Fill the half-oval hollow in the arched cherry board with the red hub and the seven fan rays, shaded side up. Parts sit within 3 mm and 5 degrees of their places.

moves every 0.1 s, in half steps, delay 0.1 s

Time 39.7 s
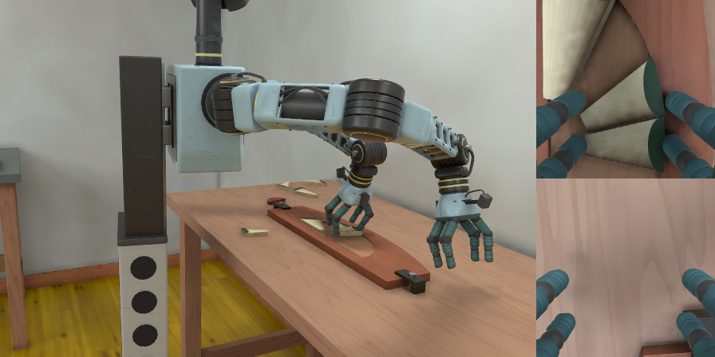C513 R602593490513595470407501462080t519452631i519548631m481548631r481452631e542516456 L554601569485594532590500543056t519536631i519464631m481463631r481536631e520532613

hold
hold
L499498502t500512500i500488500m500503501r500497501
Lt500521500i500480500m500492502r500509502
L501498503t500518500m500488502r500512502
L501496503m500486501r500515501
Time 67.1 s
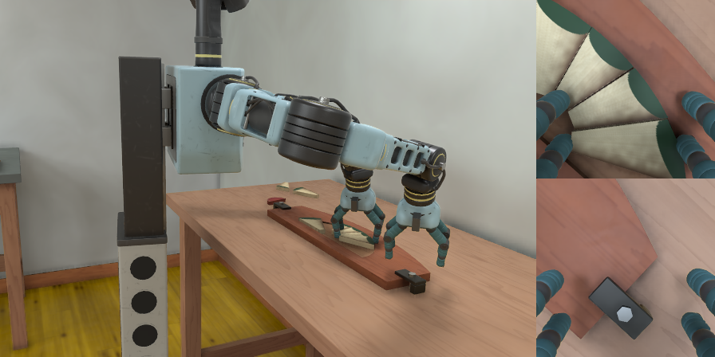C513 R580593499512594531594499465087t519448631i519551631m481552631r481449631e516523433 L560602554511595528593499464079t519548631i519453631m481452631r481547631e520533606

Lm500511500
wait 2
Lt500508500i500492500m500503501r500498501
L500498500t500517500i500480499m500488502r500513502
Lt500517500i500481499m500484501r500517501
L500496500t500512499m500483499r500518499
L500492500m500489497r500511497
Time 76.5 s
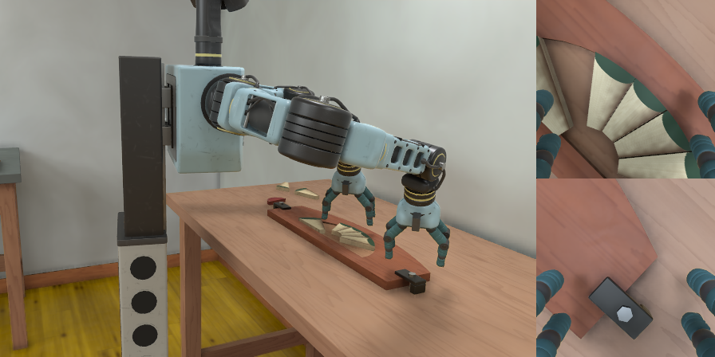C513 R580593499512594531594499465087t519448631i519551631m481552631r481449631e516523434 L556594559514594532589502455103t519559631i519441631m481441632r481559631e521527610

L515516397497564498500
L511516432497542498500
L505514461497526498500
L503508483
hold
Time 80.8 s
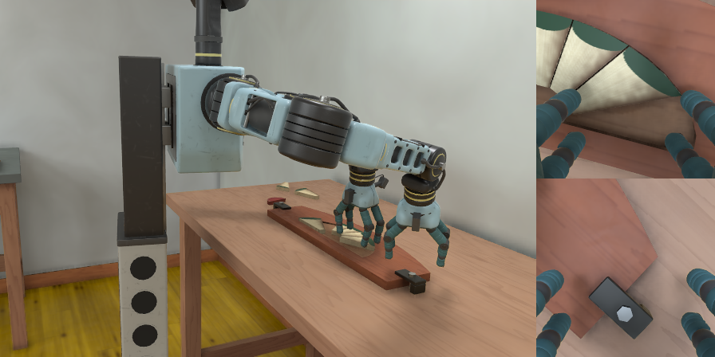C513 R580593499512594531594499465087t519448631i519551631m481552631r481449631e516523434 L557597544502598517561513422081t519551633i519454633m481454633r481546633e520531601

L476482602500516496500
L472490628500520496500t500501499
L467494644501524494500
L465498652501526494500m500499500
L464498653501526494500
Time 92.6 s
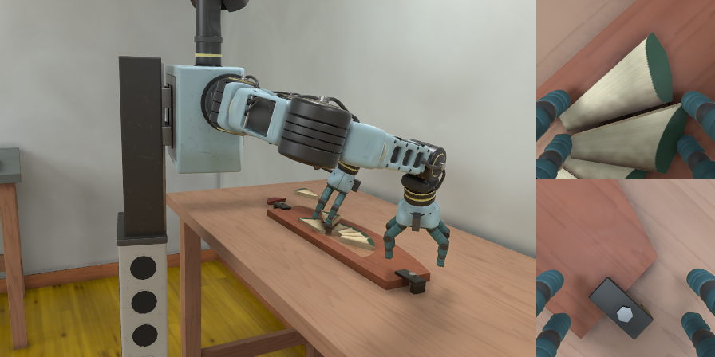C513 R580593499512594531594499465087t519448631i519551631m481552631r481449631e516523433 L542598580464593511529500596079t519547631i519453631m481451631r481548631e515533634

L497512486
L497508486
L496506491m500514500
L496506495
L497504501m500514500
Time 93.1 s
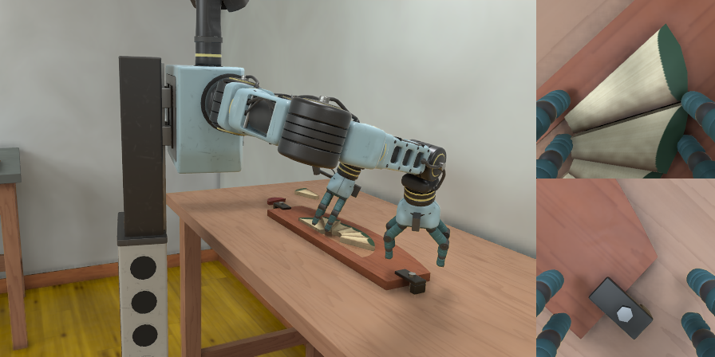C513 R580593499512594531594499465087t519448631i519551631m481552631r481449631e516523433 L542601578465593510529500596079t519547631i519453631m481452631r481548631e515534632

L498504503
hold
L497500505m500515500
hold
hold
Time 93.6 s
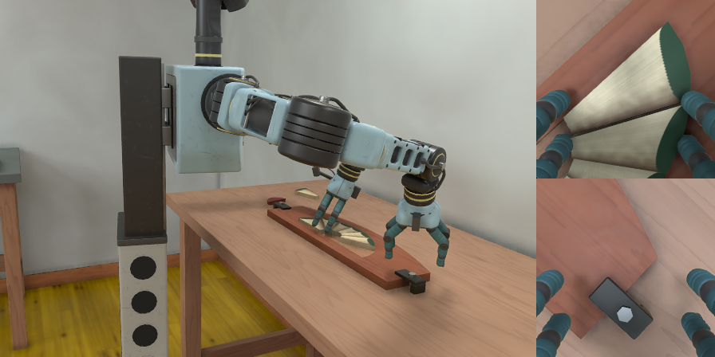C513 R580593499512594531594499465087t519448631i519551631m481552631r481449631e516523433 L541602578465593510529501596079t519547631i519453631m481452631r481548631e515535633

Lr500486501
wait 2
Lt500506500i500493500m500508501r500492502
L498500503t500518500i500482500m500494504r500506504
L500498504t500519499i500480498m500487502r500513502
Lt500513498m500485500r500516500
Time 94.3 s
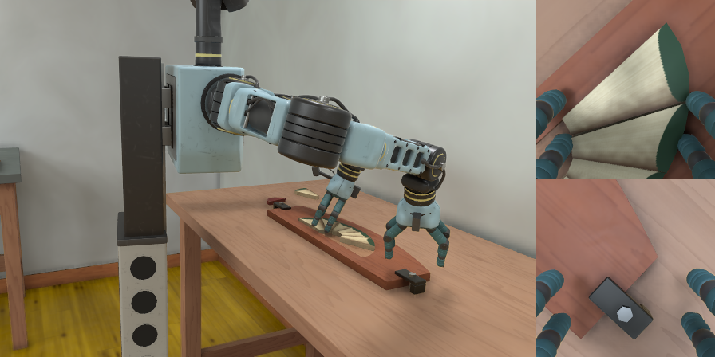C513 R580593499512594531594499465087t519448631i519551631m481552631r481449631e516523433 L541601578465593510529500596093t519555632i519446632m481451632r481549633e515535633

L499496506m500486497r500516497
L498488503r500510496
L497478501t500501500i500499500m500494497r500505497
L496472502
L497466510500498500500
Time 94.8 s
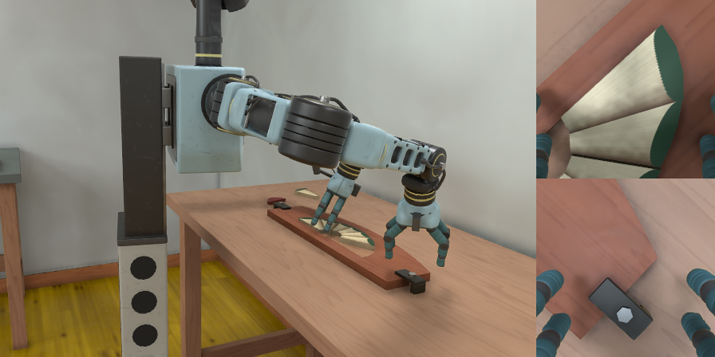C513 R580593499512594531594499465087t519448631i519551631m481552631r481449631e516523433 L542599579465593510529500596112t519568630i519432630m481433631r481568631e515534633

L495464520500494500500
L495468544500488500500
L491474569500482500500
L488482600500474500500
L486490624500468500500
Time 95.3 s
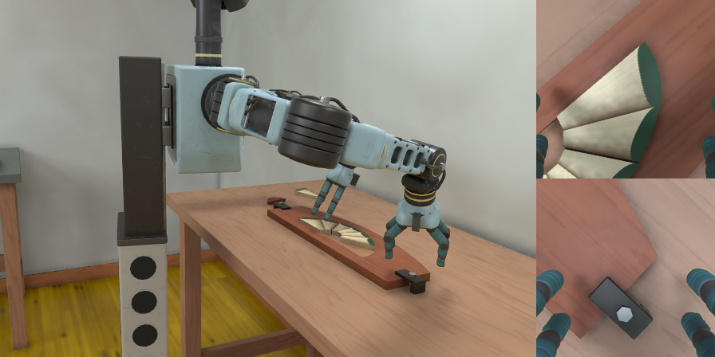C513 R580593499512594531594499465087t519448631i519551631m481552631r481449631e516523433 L541594584465593508524500597112t519568630i519432630m481432630r481568630e513531639

L485496641500464500500
L484498650501462498500
L483500651501462498500
L483500651501460498500
L484500650500460500500
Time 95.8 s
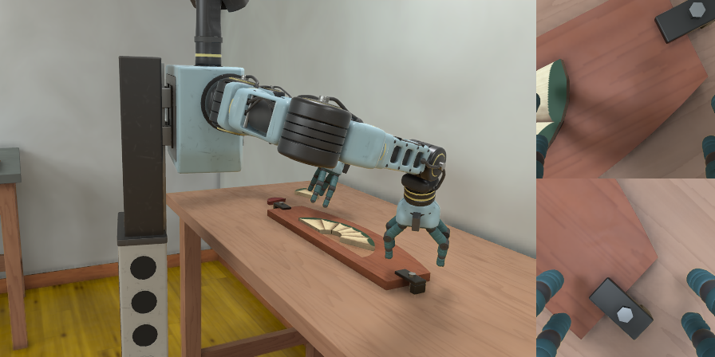C513 R580593499512594531594499465087t519448631i519551631m481552631r481449631e516523433 L539592611464593499500501600112t519568630i519432630m481432630r481568630e499529659

L486500651502460501500
L486500651503462499500
L486500651503462499500
L484502650501462498500
L486504648501462498500
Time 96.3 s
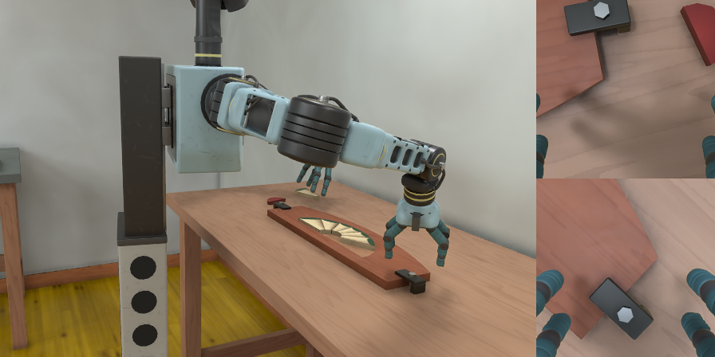C513 R580593499512594531594499465087t519448631i519551631m481552631r481449631e516523433 L536593642466594489472501596112t519568630i519432630m481432630r481568630e483527670

L485510645503462499500
L487516637503464499500
L489522619503468499500
L491524595503474499500
L494522564503484499500
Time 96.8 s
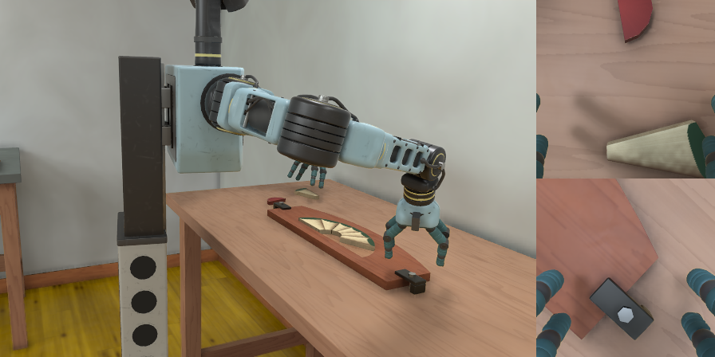C513 R579593499512594531594499465087t519448631i519551631m481552631r481449631e516523433 L534595670471594481448501585112t519568630i519432630m481432630r481568630e475527673

L495518535503492499500
L498512515
hold
hold
hold
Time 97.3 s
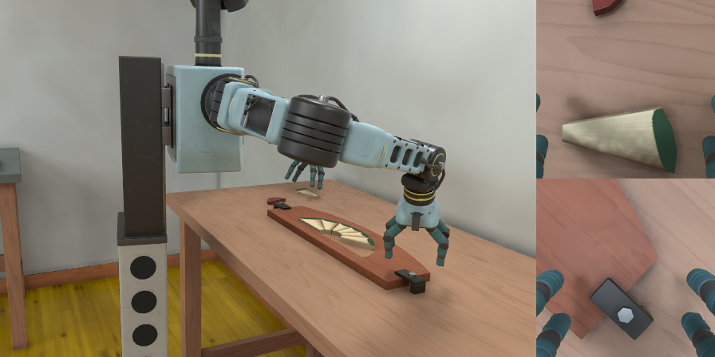C513 R579593499512594531594499465087t519448631i519551631m481552631r481449631e516523433 L533598679472594480442501581112t519568630i519432630m481432630r481568630e476529672

L498498499
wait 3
L499498497
hold
hold
L501510494
L505520491500498500500
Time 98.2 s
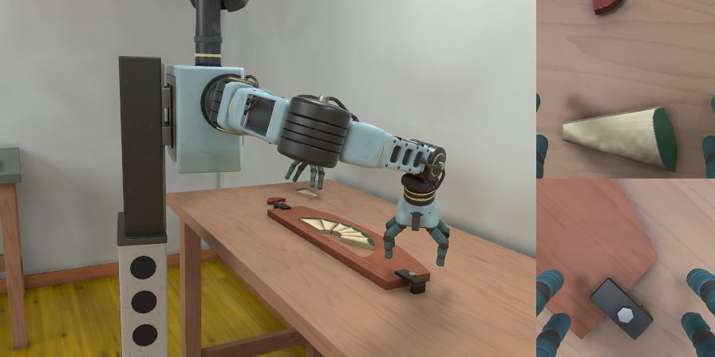C513 R579593499512594531594499465087t519448631i519551631m481552631r481449631e516523433 L534599678472594480442500581112t519568630i519432630m481432630r481568630e476529672

L506532490
L504536493e521508492
L500534496
L499524497
L498514499
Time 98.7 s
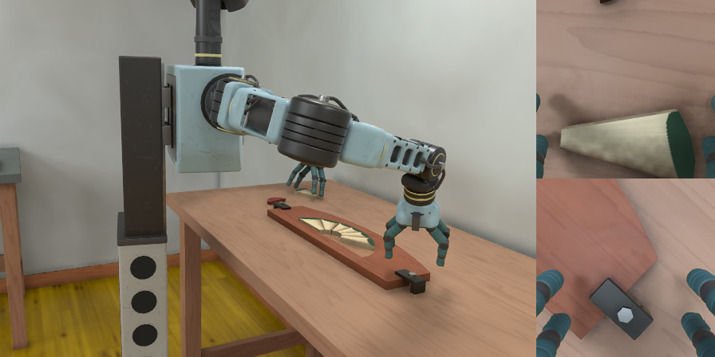C513 R580593499512594531594499465087t519448631i519551631m481552631r481449631e516523433 L535605677472594480441500581112t519568630i519432630m481432630r481568630e479530671

hold
hold
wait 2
L498498499500502500500t500495501i500505501m500504501r500493501
L497500501
Lm500505501r500496501
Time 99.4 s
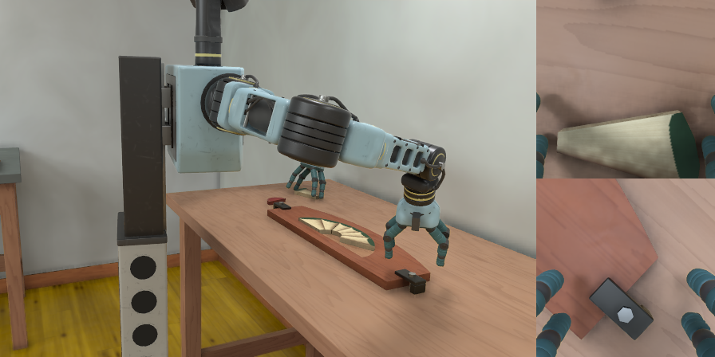C513 R579593499512594531594499465087t519448631i519551631m481552631r481449631e516523433 L535606677472594480442500581112t519566631i519434631m481433630r481565631e479531671

Lt500498501i500503501m500504502r500498501
L498498499t500492502i500513503m500514504r500488503
L498496499t500496500i500504500m500504500r500497500
L498490499t500493502i500512503m500512503r500488503
L498480499t500485503i500524503m500528504r500473504
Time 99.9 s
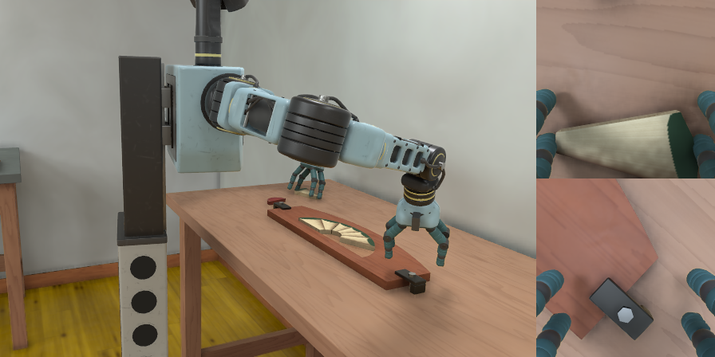C513 R579593499512594531594499465087t519448631i519551631m481552631r481449631e516523433 L535606677472594480442500581099t519558632i519443632m481439631r481561632e479530671

L498466499t500481503i500530502m500535503r500465503
L497454501t500488501i500520501m500530503r500470503
L497446501t500498500i500506500m500526503r500474503
L498446499t500518496i500473496m500500499r500500499
L498454499m500500498r500500498
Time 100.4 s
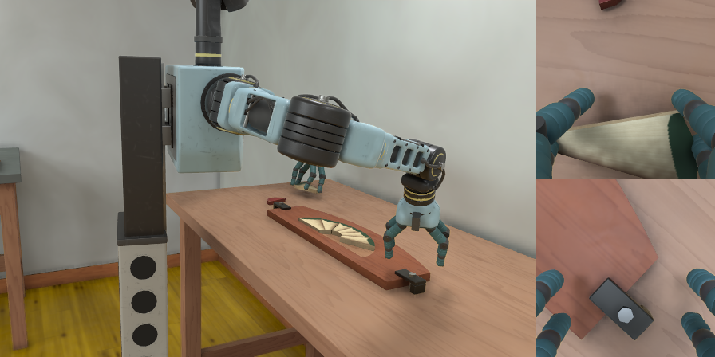C513 R579593499512594531594499465087t519448631i519551631m481552631r481449631e516523433 L535600677472594480442500581056t519542635i519469635m481440632r481560632e478528672

L498462499i500477496
Lm500503499r500498499
Lm500503500r500497500
Lm500501501r500499501
L498498499
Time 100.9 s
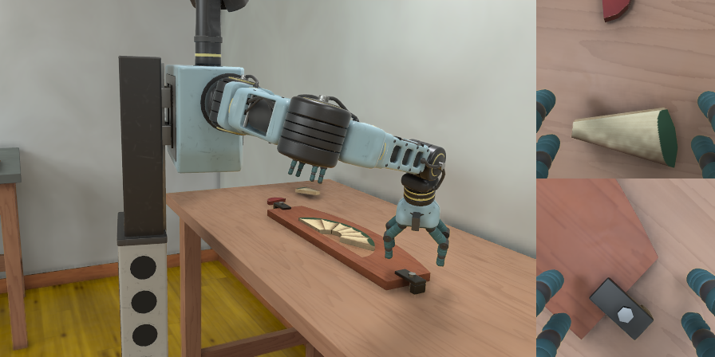C513 R579593499512594531594499465087t519448631i519551631m481552631r481449631e516523433 L535593677472594480442500581101t519559631i519442632m481441630r481559630e476526672

hold
hold
L498502499500502500500t500509499i500491499m500491499r500509499
L498508499500504500500
L497520501500506500500
L496528500500508500500i500497499
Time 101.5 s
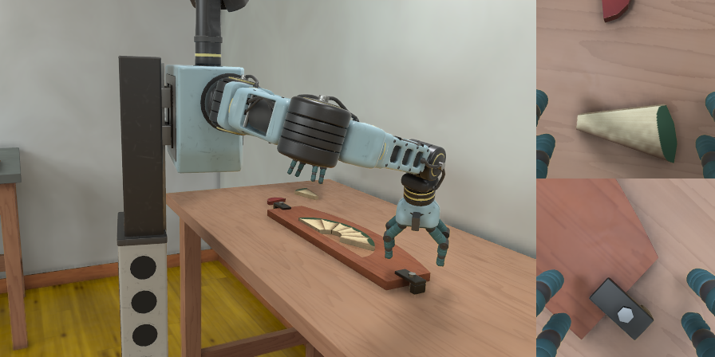C513 R579593499512594531594499465087t519448631i519551631m481552631r481449631e516523433 L535593677472594480443500582112t519566630i519435631m481435631r481565631e477526672

L496526500500508500500
L496520500500508500500
hold
hold
L498502499
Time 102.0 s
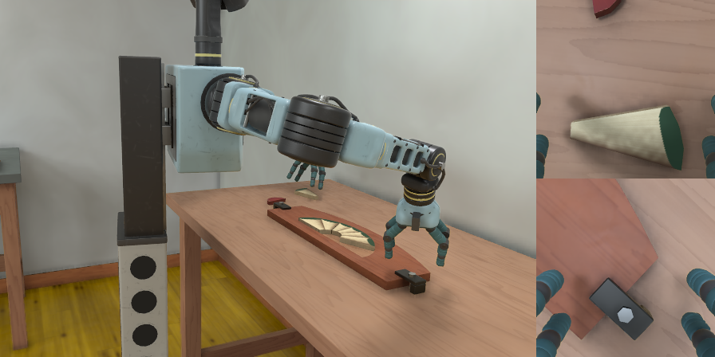C513 R579593499512594531594499465087t519448631i519551631m481552631r481449631e516523433 L534598678471594481447500585112t519568630i519432630m481432630r481568630e478528672

L498500499
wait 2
L498510499
L497522501501498498500
L497534501
L497538501
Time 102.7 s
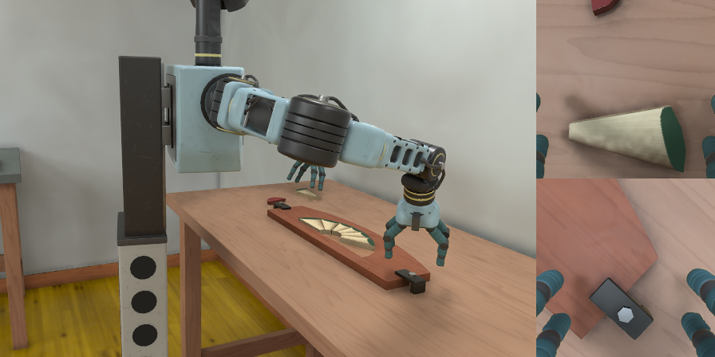C513 R579593499512594531594499465087t519448631i519551631m481552631r481449631e516523433 L535600678471594482447500585112t519568630i519432630m481432630r481568630e478529671

L498534499
L498524499
L498514499
hold
hold
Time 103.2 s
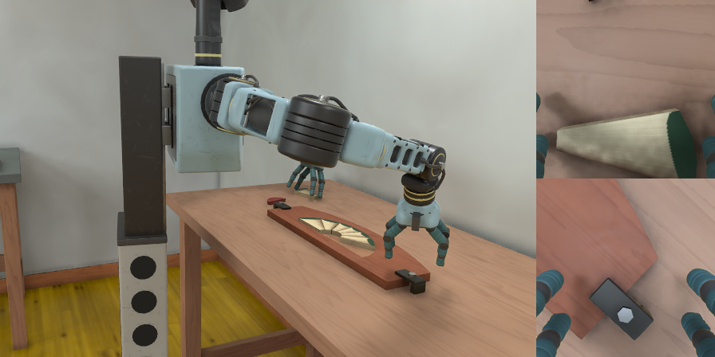C513 R580593499512594531594499465087t519448631i519551631m481552631r481449631e516523433 L535606678471594482447500585112t519568630i519432630m481432630r481568630e479531671

hold
L497500498502500501500t500494501i500505501m500505501r500495501
hold
hold
Lt500498501i500502501m500502501r500497501
Lt500493502i500512503m500511503r500488503
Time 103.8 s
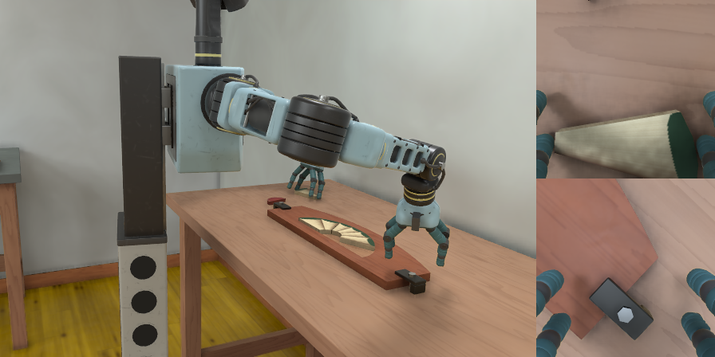C513 R579593499512594531594499465087t519448631i519551631m481552631r481449631e516523433 L534606678471594482447499584110t519562631i519437631m481437631r481563631e479531671

Lt500497500i500504500m500504500r500496500
Lt500494502i500511503m500511503r500489503
Lt500486502i500522503m500526504r500475504
Lt500482502i500529502m500533503r500467503
L498496499t500487501i500521501m500529503r500471503
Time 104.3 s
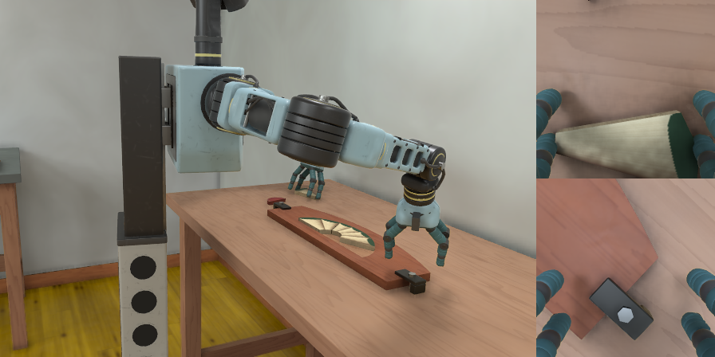C513 R579593499512594531594499465087t519448631i519551631m481552631r481449631e516523433 L534606678471594482447499585088t519553634i519450634m481440632r481560632e479531671

L497490501t500513497i500481496m500500499r500500499
L497480501m500500499
L498466499m500501499r500499499
L498456499
L498448499
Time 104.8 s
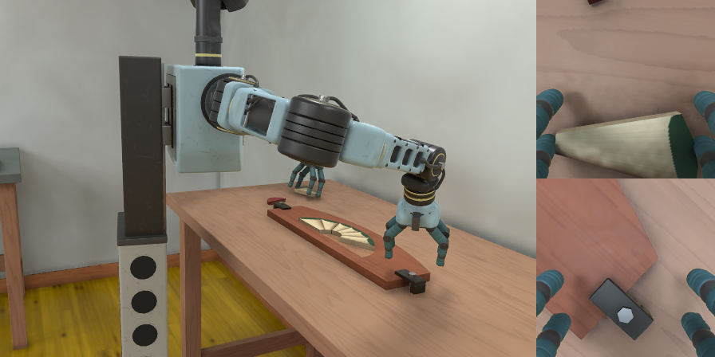C513 R580593499512594531594499465087t519448631i519551631m481552631r481449631e516523433 L534604678471594482447499584097t519558632i519445633m481439631r481561631e478530671

L498446499
L498452499
L498464499
L498478499
hold
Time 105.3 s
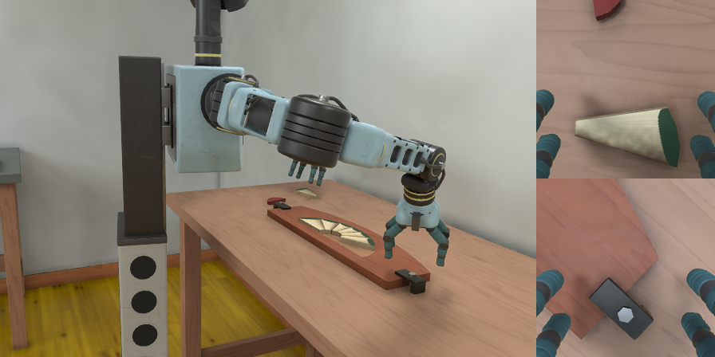C513 R579593499512594531594499465087t519448631i519551631m481552631r481449631e516523433 L534594678471594482447499584102t519559631i519441631m481441631r481559631e476526672

hold
hold
hold
L498502499500502500500t500509499i500491499m500491499r500509499
L497510501
L499522502500504500500
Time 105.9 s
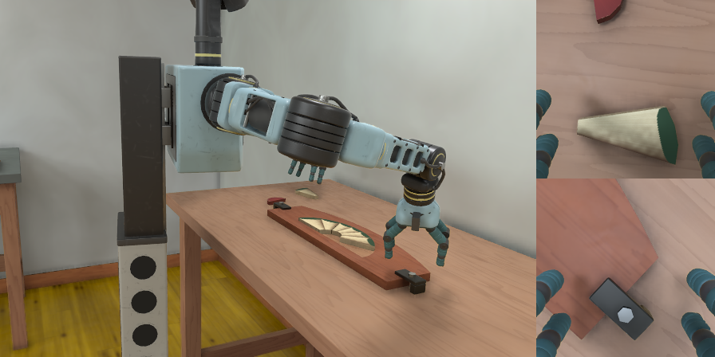C513 R579593499512594531594499465087t519448631i519551631m481552631r481449631e516523433 L535593678471594482447499585112t519564631i519437631m481437631r481563631e477526672

L500530504500504500500i500497499
L500530504
L498522503500502500500
L499512502
hold
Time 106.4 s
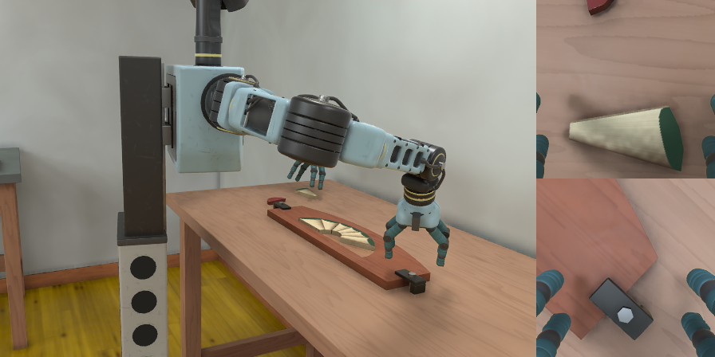C513 R580593499512594531594499465087t519448631i519551631m481552631r481449631e516523433 L535598678470594483449499586112t519568630i519432630m481432630r481568630e478528672

hold
hold
L498510499
L498522499
L497534498
L498538499
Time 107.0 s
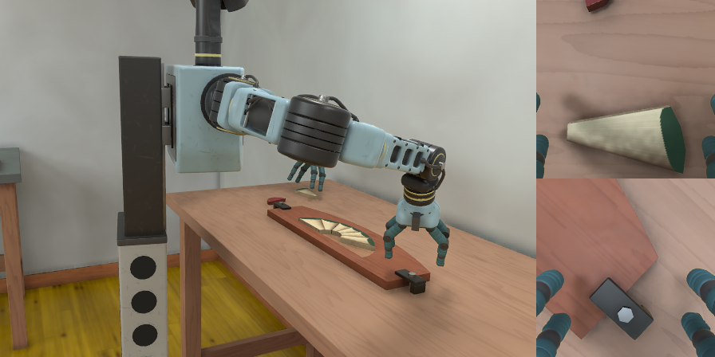C513 R579593499512594531594499465087t519448631i519551631m481552631r481449631e516523433 L535600679470594483449499586112t519568630i519432630m481432630r481568630e479529671

L497532501499500497500
L497524501
L498514499
L498506499
hold
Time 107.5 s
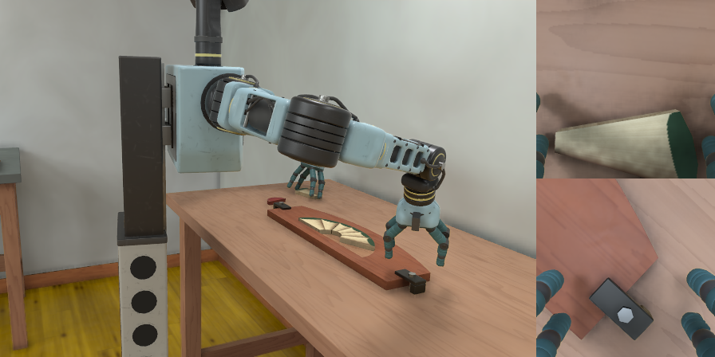C513 R579593499512594531594499465087t519448631i519551631m481552631r481449631e516523433 L535606679471594482449500586112t519568630i519432630m481432630r481568630e480531670

hold
hold
Lt500494501i500506501m500504501r500496501
hold
Lt500495501i500504501
Li500502501m500503501r500497501
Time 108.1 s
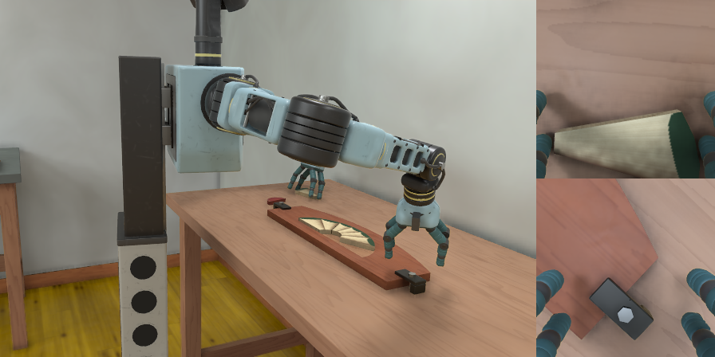C513 R579593499512594531594499465087t519448631i519551631m481552631r481449631e516523433 L535607678471594482449500586110t519563631i519437631m481435631r481565631e480531670

Lt500493502i500512503m500513504r500487504
Lt500497500i500504500m500505501r500495501
Lt500493502i500511503m500512503r500488503
Lt500486502i500523503m500527504r500473504
Lt500480502i500532502m500536503r500464503
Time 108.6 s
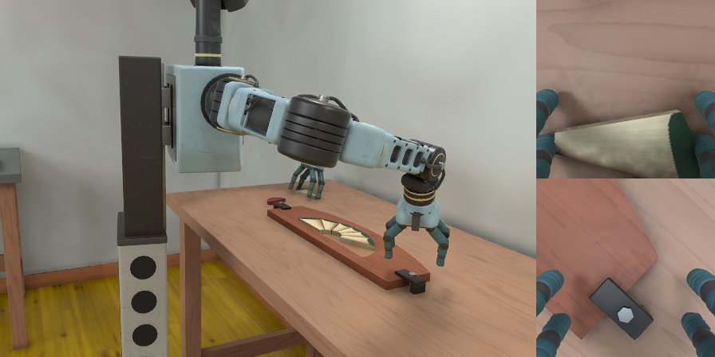C513 R579593499512594531594499465087t519448631i519551631m481552631r481449631e516523433 L535607678471594482449500586093t519556633i519446633m481439632r481561632e480531670

Lt500487501i500523500m500532503r500468503
Lt500514497i500480496m500501499r500499499
hold
Lm500502499r500499499
Lr500497499
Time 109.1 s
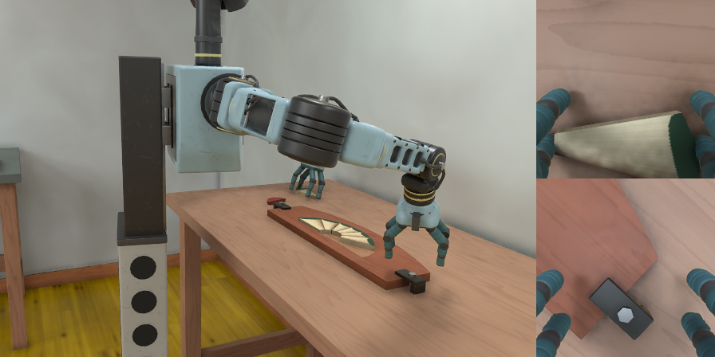C513 R580593499512594531594499465087t519448631i519551631m481552631r481449631e516523434 L535607679471594482449500586092t519556632i519448633m481438631r481562631e480531670

Lm500504500
Li500498499r500496500
Lr500496501
Lm500504501r500495502
Lm500505501
Lr500495502
Lm500506502r500494502
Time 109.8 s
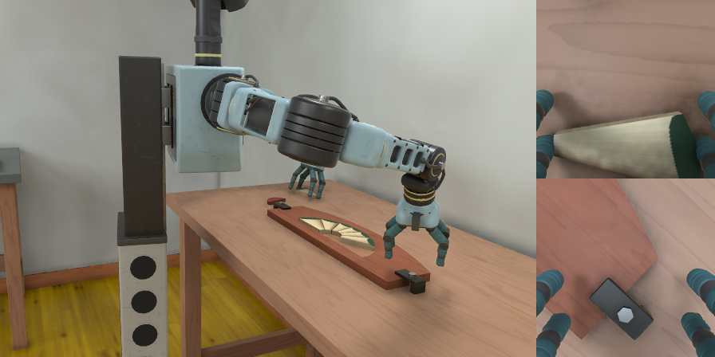C513 R579593499512594531594499465087t519448631i519551631m481552631r481449631e516523433 L535607679471594482449500586102t519559631i519441631m481439630r481561630e480531670

hold
Lr500493502
hold
Lm500507503
L498496499
L498492499m500508503r500493503
L498486499m500508502
L498482499m500508502r500492503
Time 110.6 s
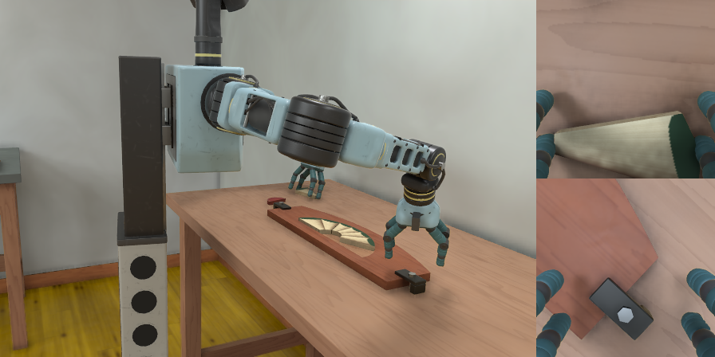C513 R579593499512594531594499465087t519448631i519551631m481552631r481449631e516523433 L535606678471594482449500586102t519559631i519441631m481439631r481561631e480531670

L498476499m500509502r500491502
L498474499
L497470501
L497470501r500491502
L498470499m500510502
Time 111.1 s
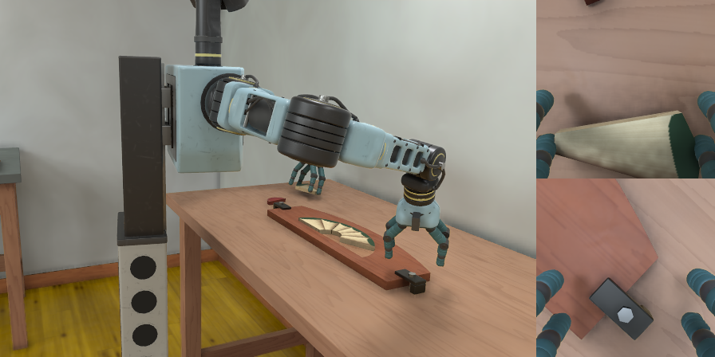C513 R579593499512594531594499465087t519448631i519551631m481552631r481449631e516523433 L535601679471594483449500586102t519559631i519441631m481439631r481561631e478529671

L498470499m500510501r500490501
L498474499
L498480499
L498486499m500511502r500489502
hold
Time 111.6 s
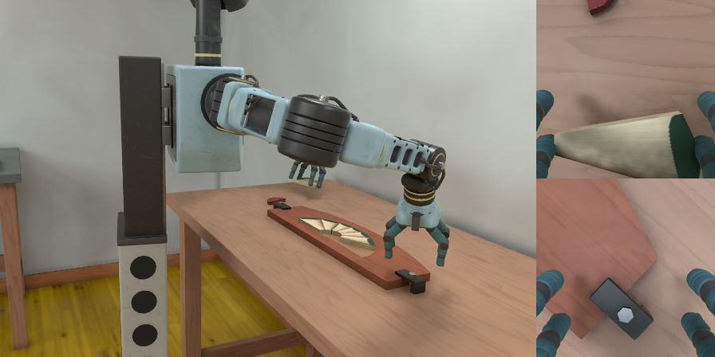C513 R579593499512594531594499465087t519448631i519551631m481552631r481449631e516523433 L535597679471594483449500586102t519559631i519441631m481439630r481560630e477528672

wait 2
Lr500489503
Lm500512503r500488503
L498498496500502500500
L497496493500504500500
L499494478500514500500m500513503
